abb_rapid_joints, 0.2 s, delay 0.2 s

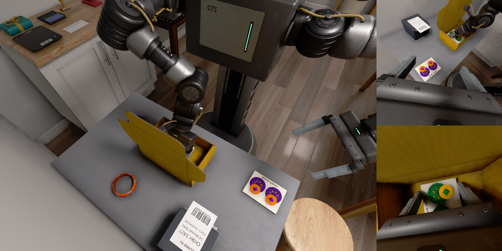R joints 104 -12 -120 102 -67 -23 23, 525 31 21, 54 2 -84, 3 -100 0, 87. L joints 70 102 -60 137 -41 20 -94, 383 368 204, 47 -62 -62, -80 -59 -1, 110. Torso joints 640. Base. Camera 730 260 640, -47 -34 -82, -57 82 -2
T_ROB_R: MoveAbsJ [104.3,-12.2,-120.2,102.0,-67.0,-23.1,22.8], vmax, fine, tool0;
T_ROB_R: g_MoveTo 86.8;
T_ROB_L: MoveAbsJ [70.3,102.4,-60.5,136.6,-41.3,20.4,-94.0], vmax, fine, tool0;
T_ROB_L: g_MoveTo 110.0;
Set_torso [640.4];
Set_base [0.0,0.0,0.0];

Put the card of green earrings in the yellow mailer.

T_ROB_R: MoveAbsJ [104.2,-12.3,-120.3,101.9,-67.0,-23.2,22.7], vmax, fine, tool0;
T_ROB_R: g_MoveTo 102.8;
